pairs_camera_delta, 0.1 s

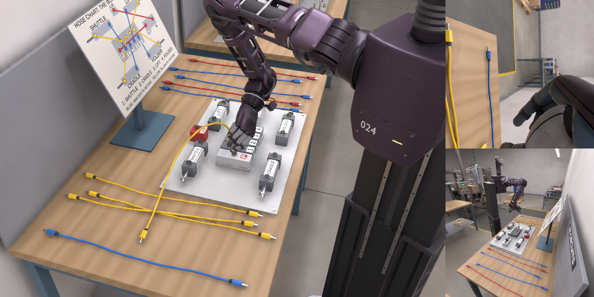R 27 -9 1224, -62 69 38, 15 58 -80, 12, tips 13 22 104, 13 56 105, 5 37 63, -8 34 55, -18 33 50. Base. Camera 1839, -1 -77 -64

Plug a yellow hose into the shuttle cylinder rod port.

position x=-47 y=+26 z=+7 rotation rx=+0.8 ry=+0.2 rz=+10.8 thumb thumb_x=+0 thumb_y=+0 thumb_z=+0 index index_x=+0 index_y=+0 index_z=+0 middle middle_x=+0 middle_y=+0 middle_z=+0 ring ring_x=+0 ring_y=+0 ring_z=+0 little little_x=+0 little_y=+0 little_z=+0 | base forward=+0 left=+0 turn_left=+0.0
